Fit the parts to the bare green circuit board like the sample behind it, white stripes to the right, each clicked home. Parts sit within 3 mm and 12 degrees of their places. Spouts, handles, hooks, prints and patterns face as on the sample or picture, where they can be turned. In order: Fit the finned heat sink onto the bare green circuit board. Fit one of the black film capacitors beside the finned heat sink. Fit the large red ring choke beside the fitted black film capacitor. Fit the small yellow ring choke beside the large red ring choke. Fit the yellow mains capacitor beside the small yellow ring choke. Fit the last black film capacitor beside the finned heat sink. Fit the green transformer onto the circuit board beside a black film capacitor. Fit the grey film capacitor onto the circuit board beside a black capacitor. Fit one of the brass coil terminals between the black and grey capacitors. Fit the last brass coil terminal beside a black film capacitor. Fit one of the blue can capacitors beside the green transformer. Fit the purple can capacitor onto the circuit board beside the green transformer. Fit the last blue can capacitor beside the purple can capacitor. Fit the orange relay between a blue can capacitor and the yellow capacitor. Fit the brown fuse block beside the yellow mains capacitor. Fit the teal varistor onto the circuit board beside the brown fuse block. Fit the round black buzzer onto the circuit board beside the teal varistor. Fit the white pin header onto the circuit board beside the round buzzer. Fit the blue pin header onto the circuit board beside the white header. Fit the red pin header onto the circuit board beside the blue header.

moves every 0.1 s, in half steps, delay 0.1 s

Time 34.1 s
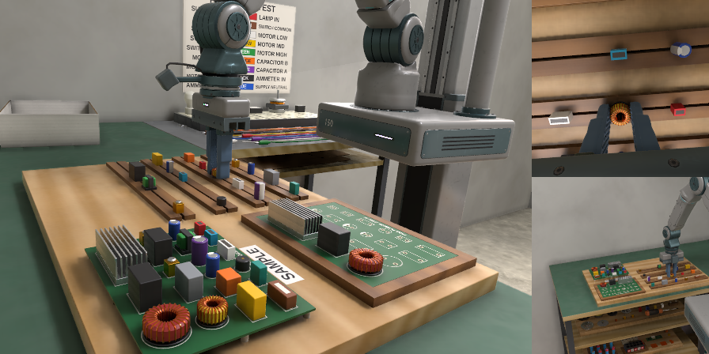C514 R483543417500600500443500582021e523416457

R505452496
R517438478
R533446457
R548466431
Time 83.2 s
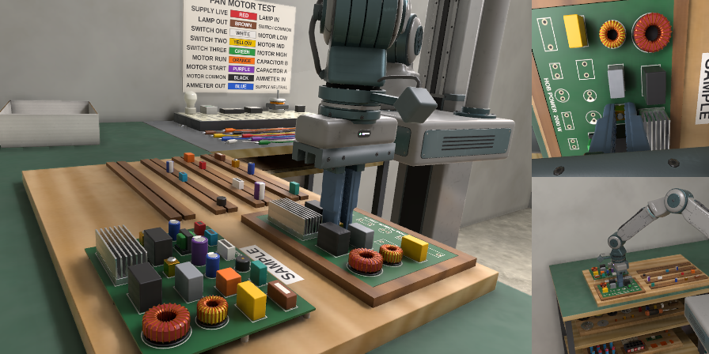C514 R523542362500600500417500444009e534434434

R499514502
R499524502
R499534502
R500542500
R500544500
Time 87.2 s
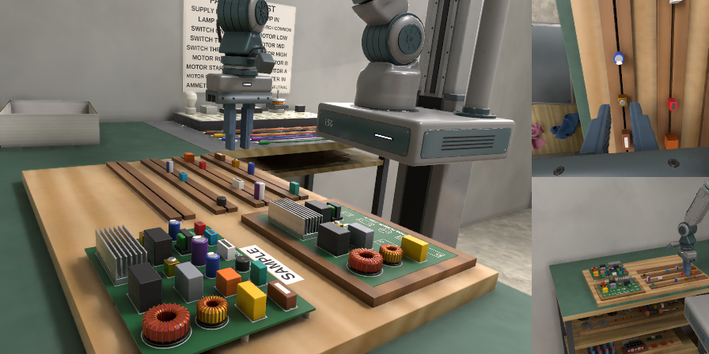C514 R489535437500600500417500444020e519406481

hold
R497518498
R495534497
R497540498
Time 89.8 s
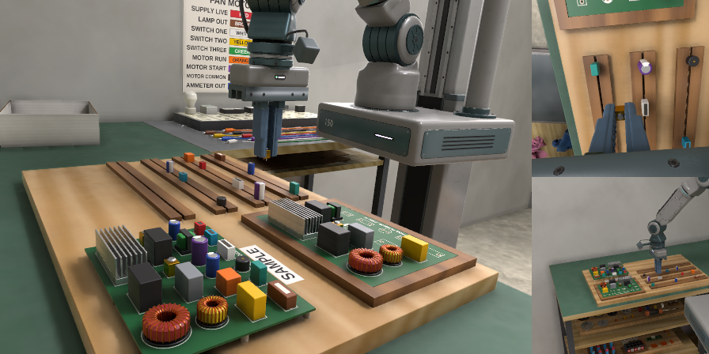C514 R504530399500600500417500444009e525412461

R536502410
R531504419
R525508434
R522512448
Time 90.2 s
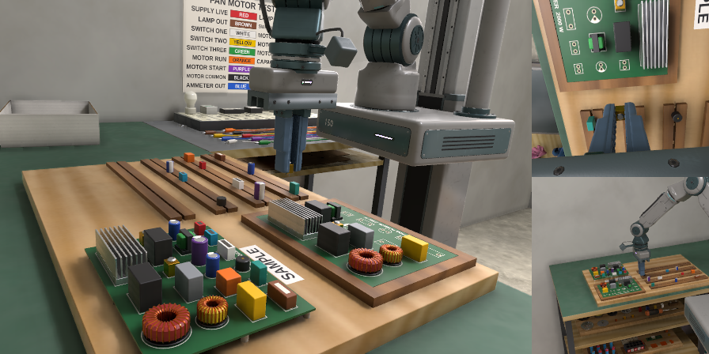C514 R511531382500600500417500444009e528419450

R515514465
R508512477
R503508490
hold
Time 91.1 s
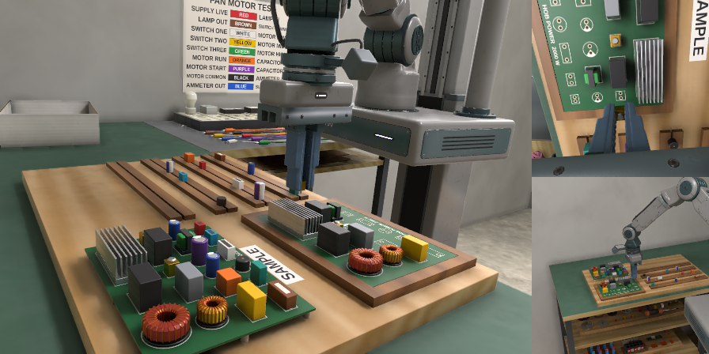C514 R513536377500600500417500444009e528424445

R500526496499502502500
R501522498
R501518498
R500514500
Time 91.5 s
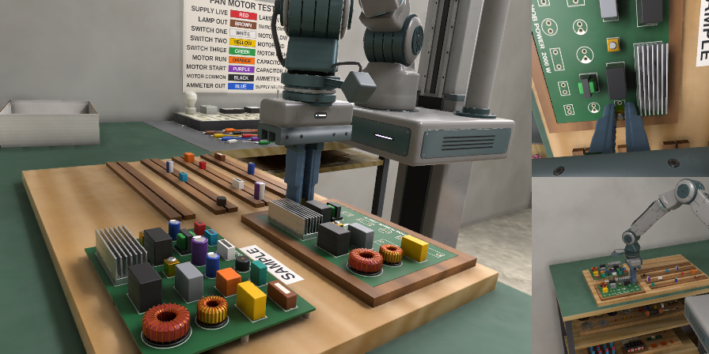C514 R514541376500600500417500445009e528426443

R500510500
hold
R500504500
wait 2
R499514502
R499524502
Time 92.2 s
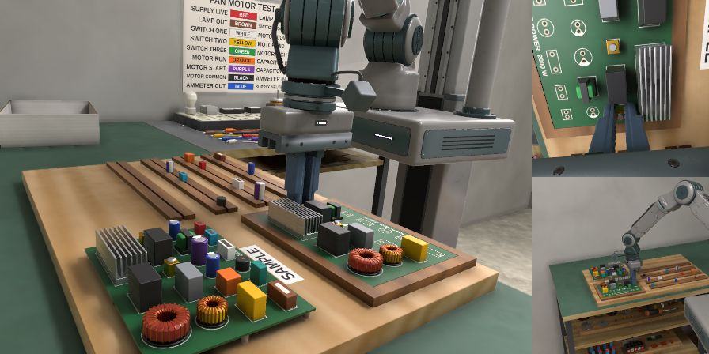C514 R514542376500600500417499445009e528427443

R499532502
R499540502
R500540500
hold
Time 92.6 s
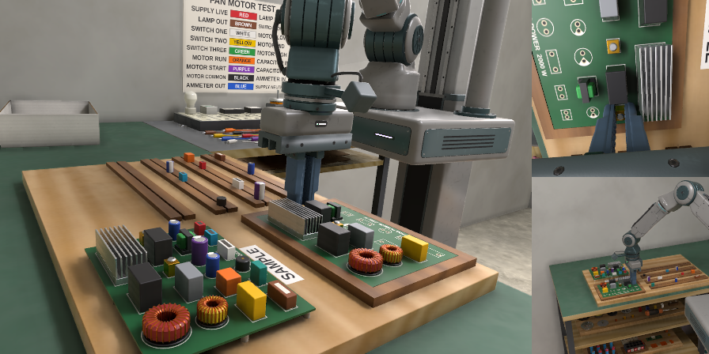C514 R514542376499600499417499445009e528428442

hold
R500520500
R500504500503500499510
R500500500503500499507
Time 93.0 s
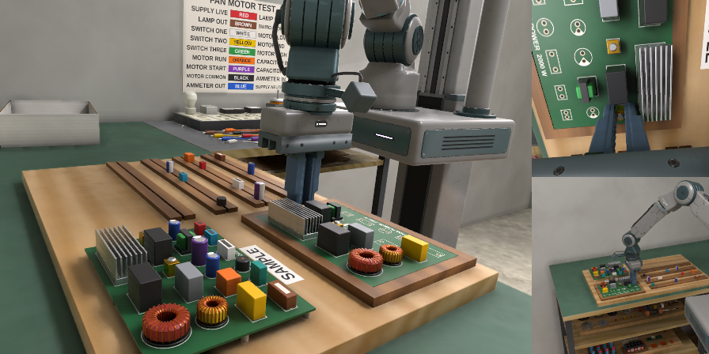C514 R514542376500600500417500445011e528427443

hold
hold
hold
hold
R499478502
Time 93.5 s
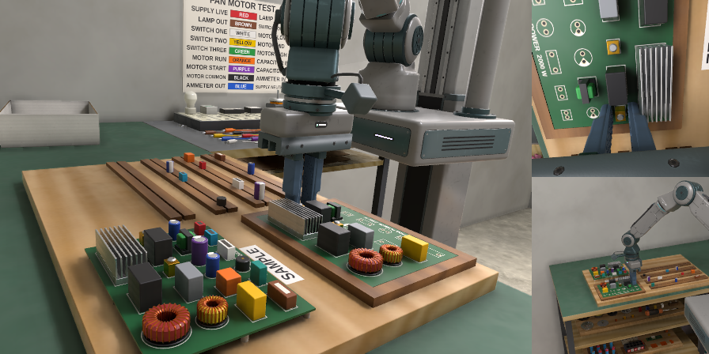C514 R514542376500600501417500445016e528427442

R499456502
R498446503
R497452514
R487466539
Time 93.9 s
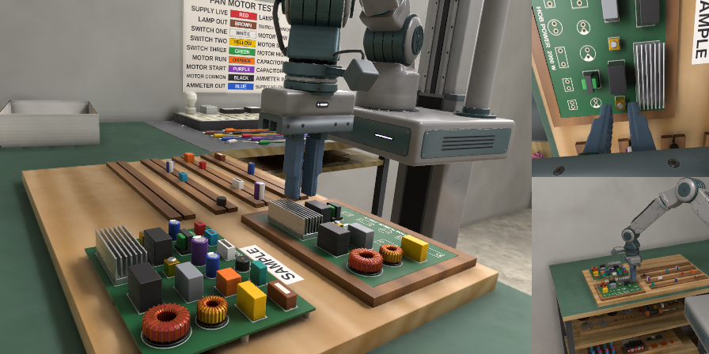C514 R513534376499600500417500445016e529422446

R476480567
R467492592
R464498601500500500506
R464500606
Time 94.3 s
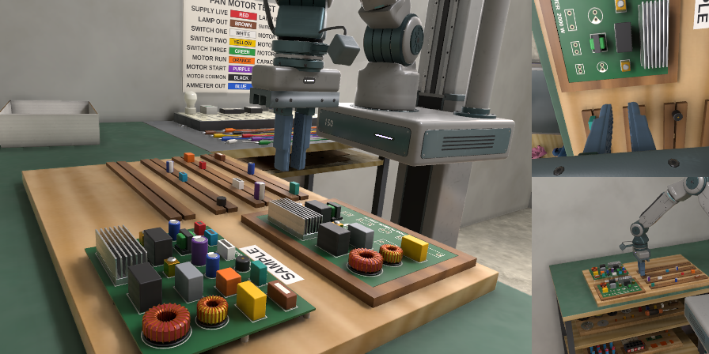C514 R508530391499600500417500445016e527413457

R464500606
R465500604501498498500
R465502600
R470508586
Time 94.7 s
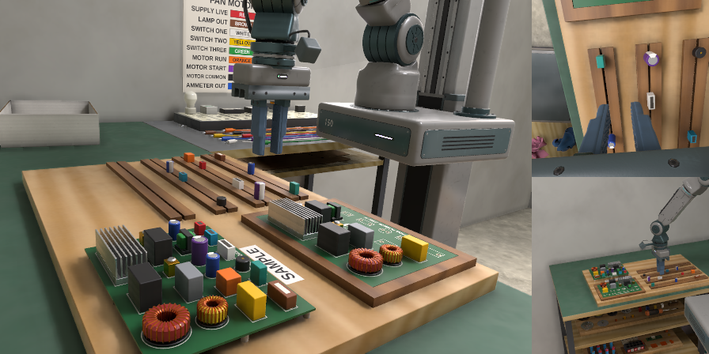C514 R501530413500600500417500444022e524407470

R477516570
R485522544
R491524525500500500500
R497516510
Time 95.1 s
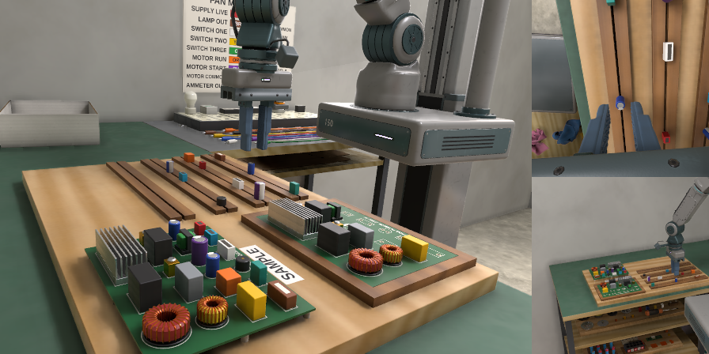C514 R496534425500600500417500444022e522406474

hold
R500500500
hold
R500504500
R501518498
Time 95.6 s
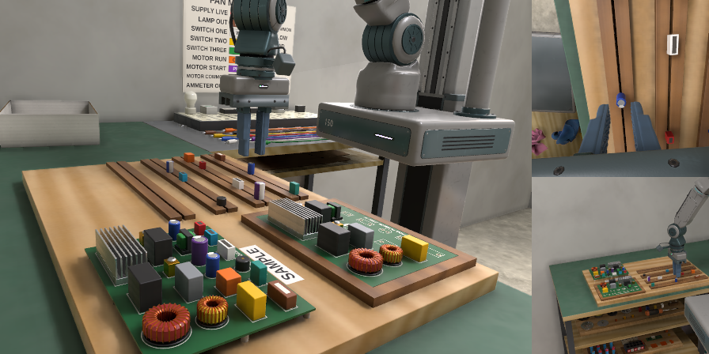C514 R496535426500600500417500444022e522407474

R500534496
R500538496
R498532499
R500518500
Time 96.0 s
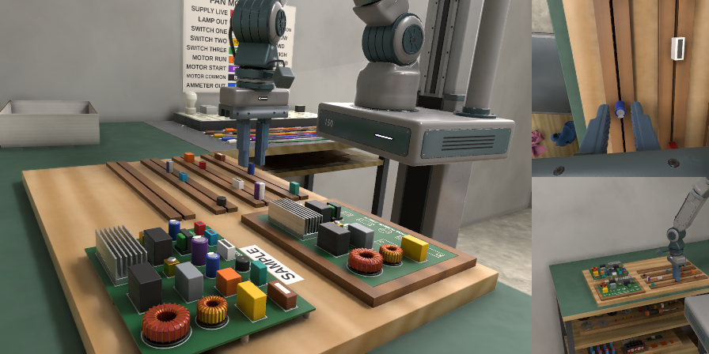C514 R496541425500600500417500444022e519411471

hold
hold
R501500503500500500478
hold
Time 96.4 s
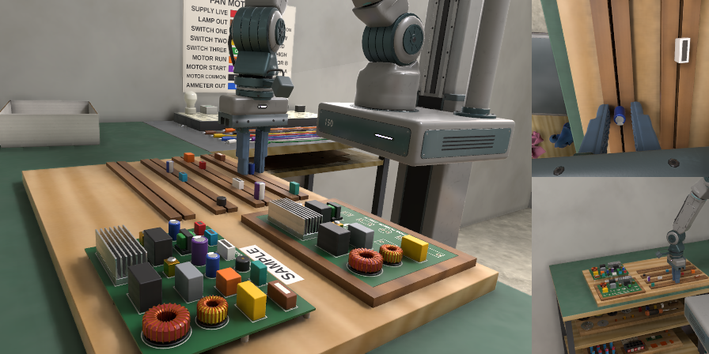C514 R496543425500600500417500444022e519411470

R500500500
hold
hold
hold
R500476500
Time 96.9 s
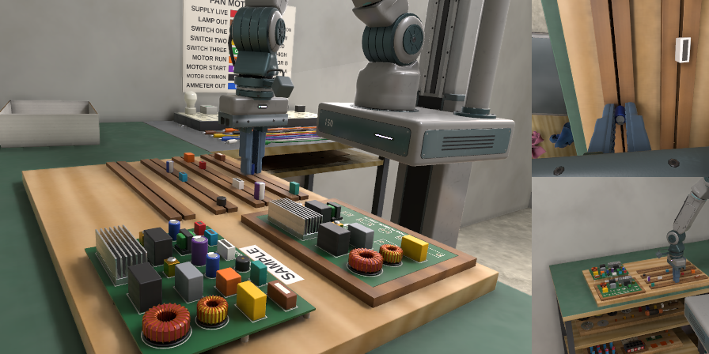C514 R496543425500600500417500444010e519411470

R503452495
R514440476
R525448452
R540468424
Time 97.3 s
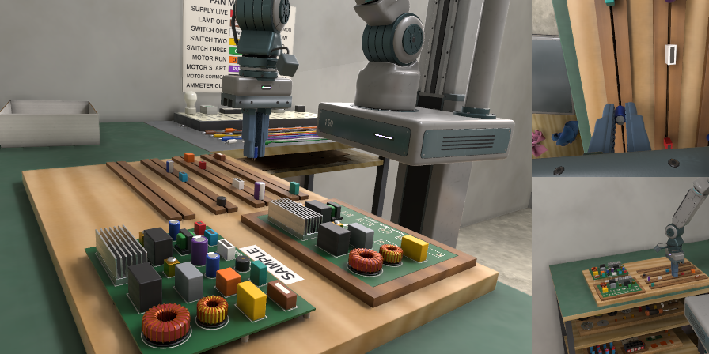C514 R499533421500600500417500444010e523407472

R547486407
R554498399
R552500399
R552502403
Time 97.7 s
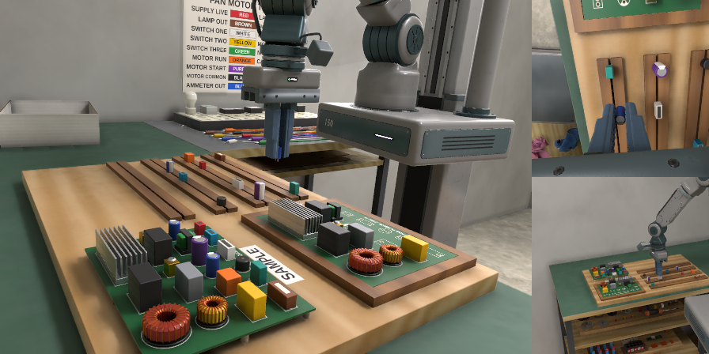C514 R509531401500600501417500444010e528410461

R548504410
R540506424
R531510440
R521514459
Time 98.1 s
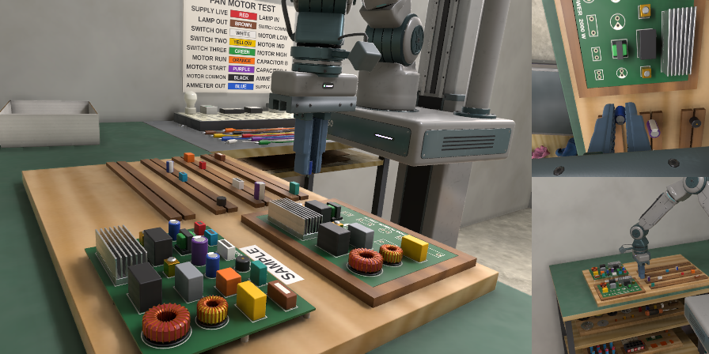C514 R518532384500600501417500444010e531416450

R512516475
hold
R501504498
hold
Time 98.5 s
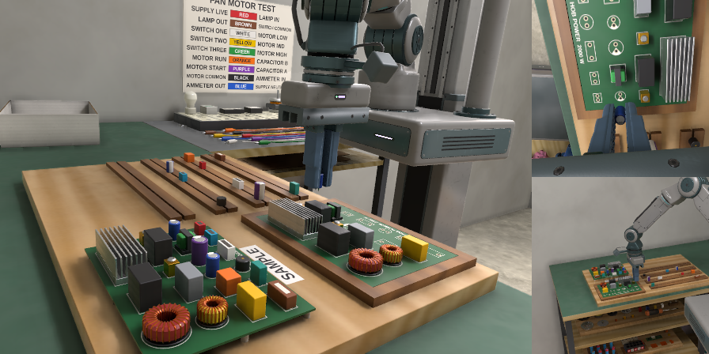C514 R519534381500600500417500444010e531419448

hold
R501510498
R502522497
R502528497
R502524497499500502500
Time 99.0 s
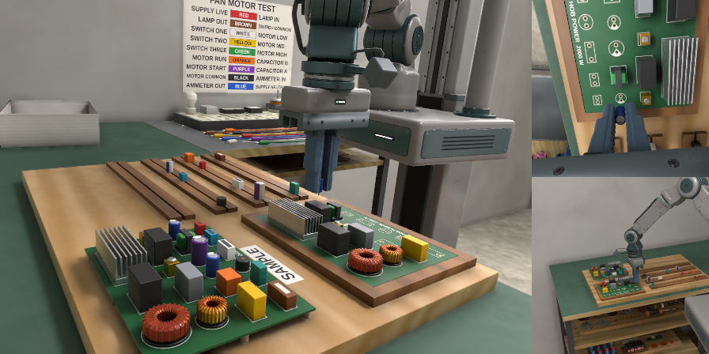C514 R520538381500600500417500444010e531421446

R501520498
R501518498
R501516498
R500512500
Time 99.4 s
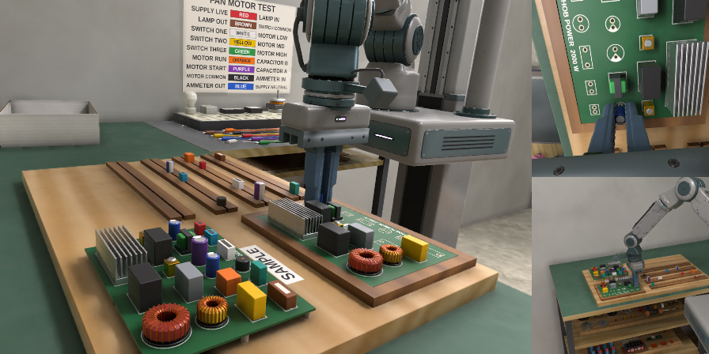C514 R520542380500600500417500444010e531423444

hold
hold
R500514500
R500522500
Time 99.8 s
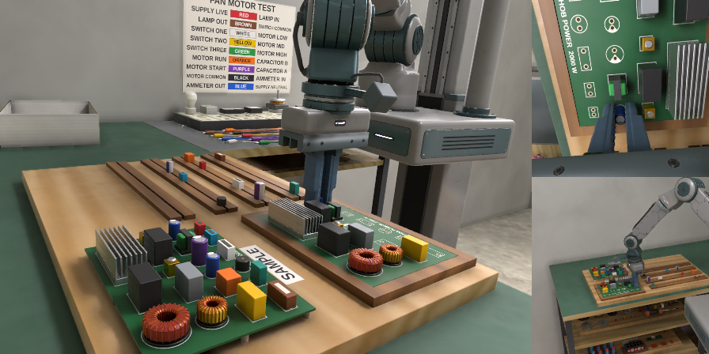C514 R520542380499600500417499444010e531423444

R500530500
R500536500
R500538500
hold
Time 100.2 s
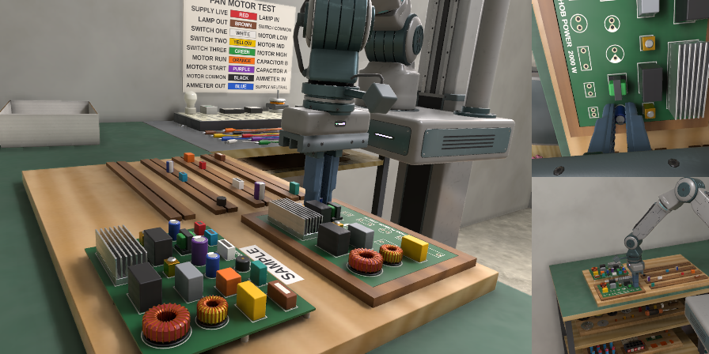C514 R520542380499600499417499444010e531424443

hold
R500520500
R500504500501500498510
R500502500
hold
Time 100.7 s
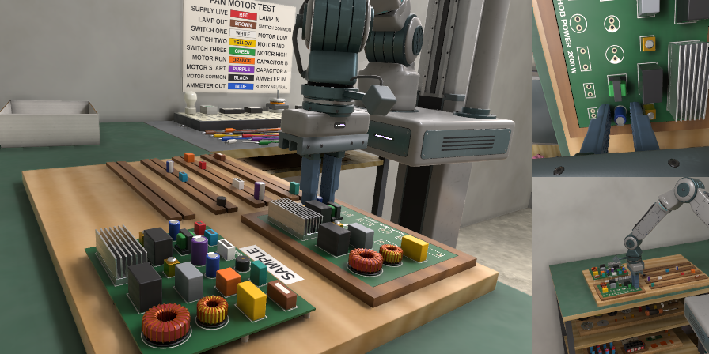C514 R520543380500600500417500444020e530424444

hold
R500498500
hold
hold
hold
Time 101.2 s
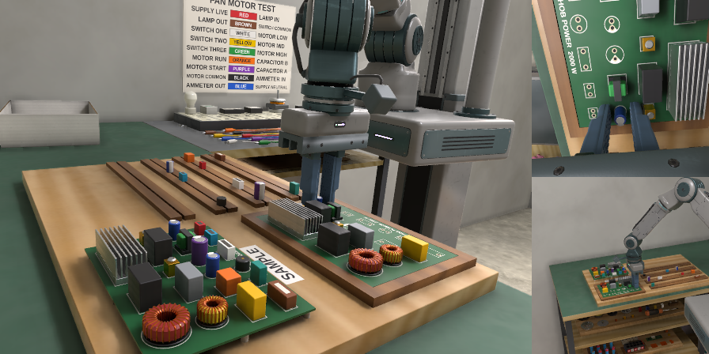C514 R520542380500600500417500444020e530423444

R500480500
R500462500
R499450502
R495454504
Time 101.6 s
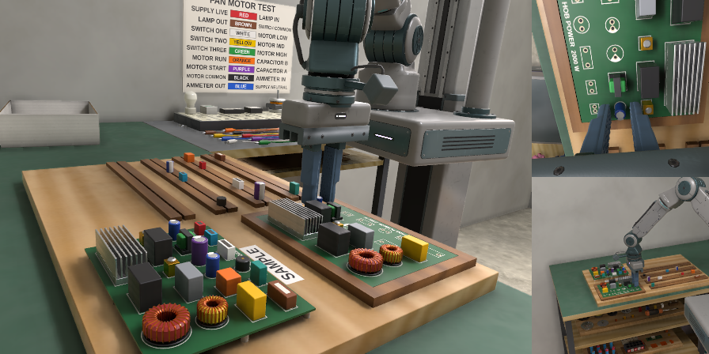C514 R520537380500600500417500444020e531420446

R477462512
R457476524
R439488535
R430498539500500500505
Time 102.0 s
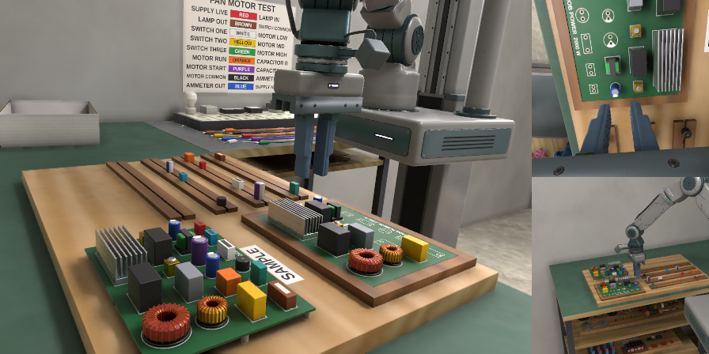C514 R514531384500600500417500444020e529417452

R437508536
R449518529
R470522517
R483522509
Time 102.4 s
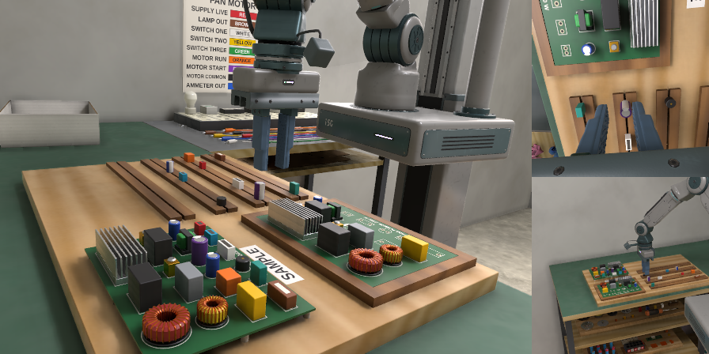C514 R502533390500600500417500444025e523418455

R494514503
hold
hold
hold
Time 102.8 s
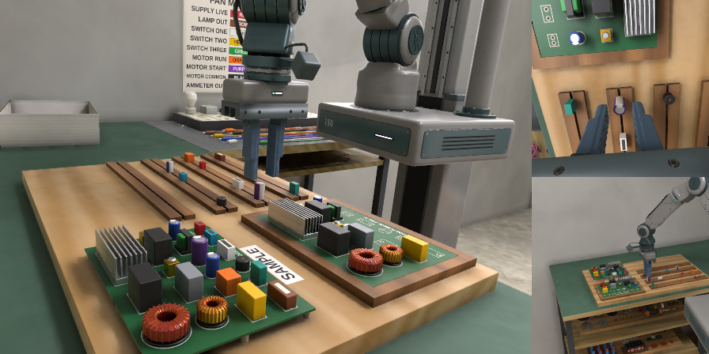C514 R501535391500600500417500444025e523419455

R498518503
R496534507
R497538505
R499528502
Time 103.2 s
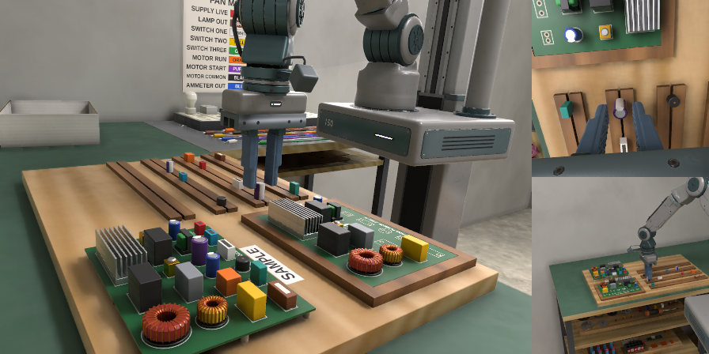C514 R500540392500600500417500444025e521421453

R502516501
R500506500
hold
R500500500500500500475
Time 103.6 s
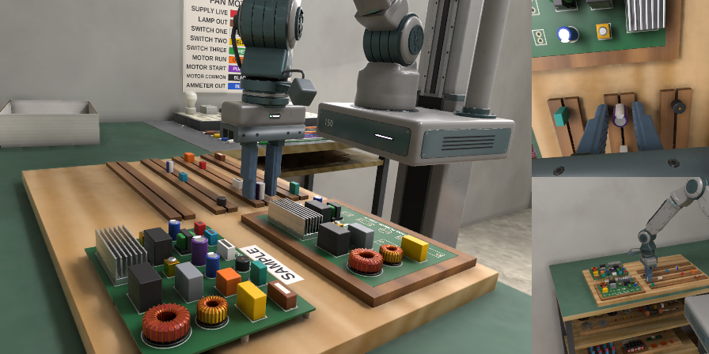C514 R500543392500600500417500444025e521423453

hold
hold
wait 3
R500480500
R500460500500506500500
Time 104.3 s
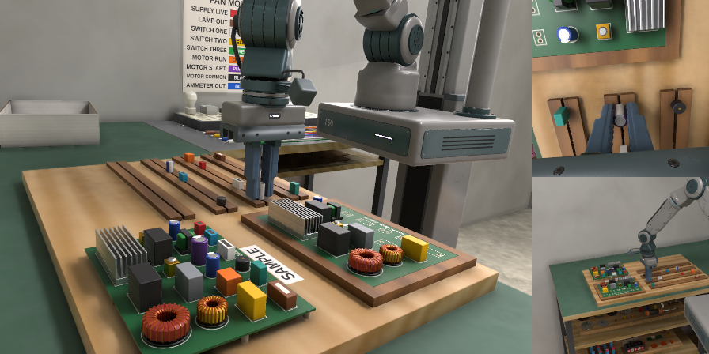C514 R500542392500600500417500444014e521422453

R504454497500528500500
R508464493500550500500
R513472489500566500500
R516478488500572500500
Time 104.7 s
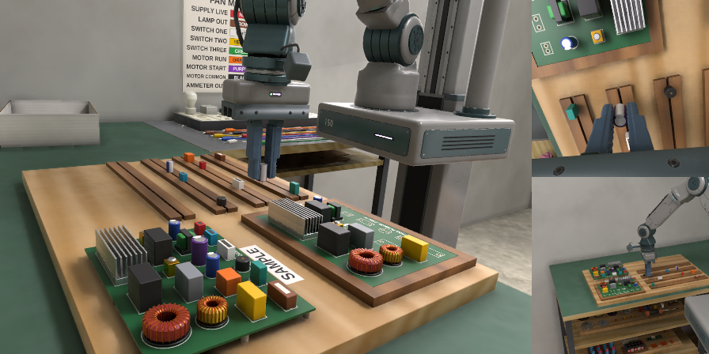C514 R501534391500600500406500466014e526417453

R517482486500574500500
R519488483500574500500
R520492481500572500500
R521494482500572500500
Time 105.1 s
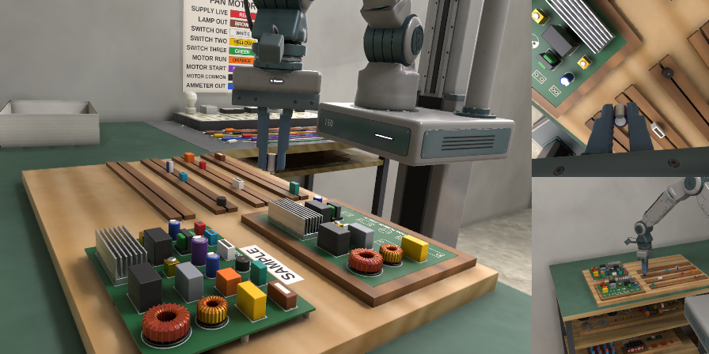C514 R505531388500600500402500518014e533416450

R521496482500574500500
R521498482499574502500
R521500482499574502500
R521500482500574500500
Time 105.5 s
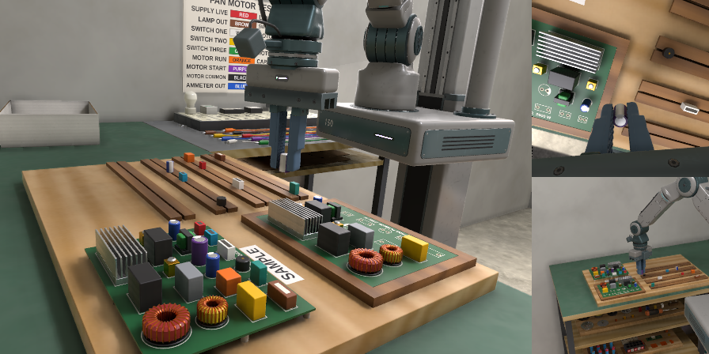C514 R510530384500600500424500565014e540416445

R520500481500574500500
R520500481500574500500
R522500480499572502500
R522500480499572502500
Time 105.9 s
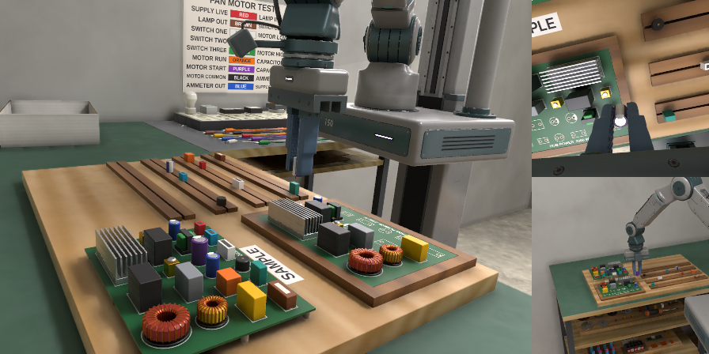C514 R514530380500600500467500595014e547417441

R522500480500574500500
R521500482500574500500
R521500482500574500500
R521500482499574502500
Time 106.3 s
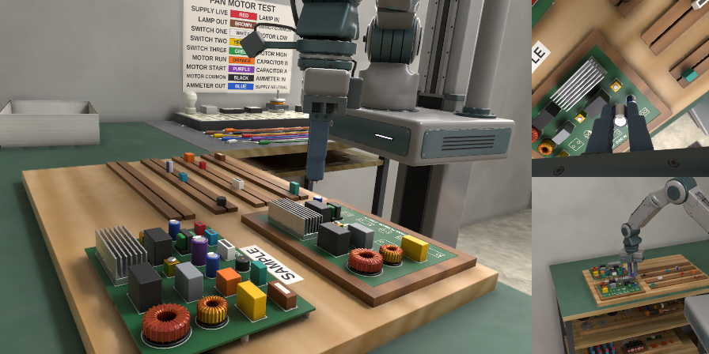C514 R519531376500600500519500598014e554418437

R521502482499574502500
R521504482500572500500
R525506480498572499500
R525508480498566499500
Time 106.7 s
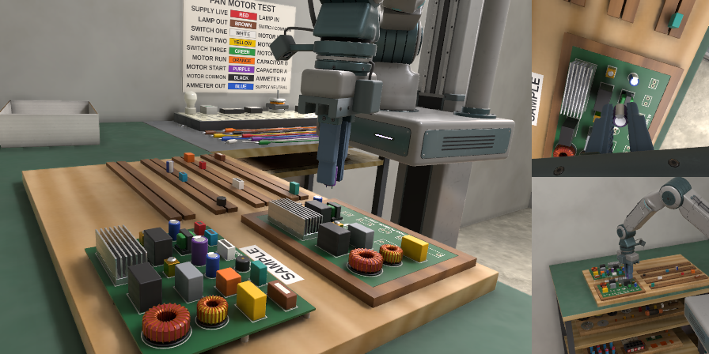C514 R523531372500600500566500575014e561421433

R521512482500542500500
R514514487
R507510492500504500500
R504504497
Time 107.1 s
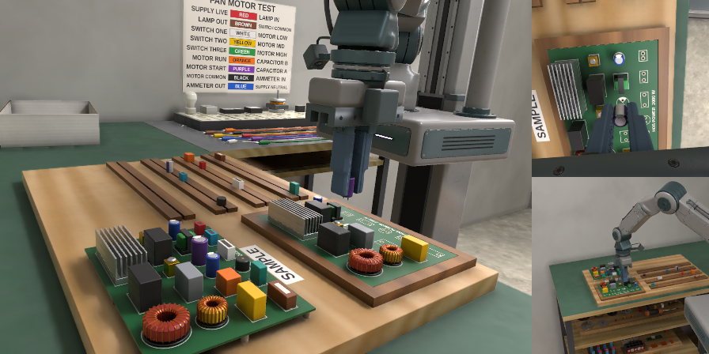C514 R527534369500600500583500556014e564424431

hold
hold
R501510498
R504522497
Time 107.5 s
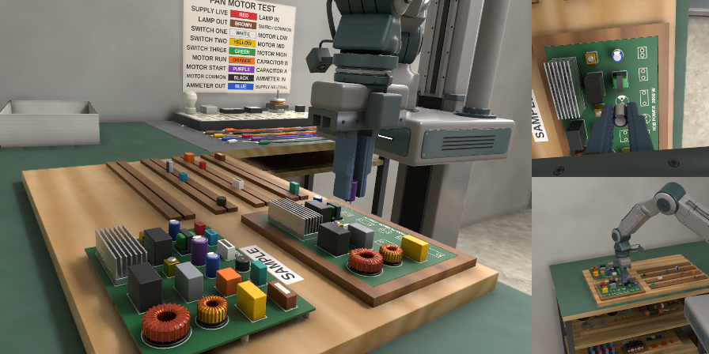C514 R528534368500600500583500556014e564424430

R505528496499498502500
R506526497
R505522498
R503520499
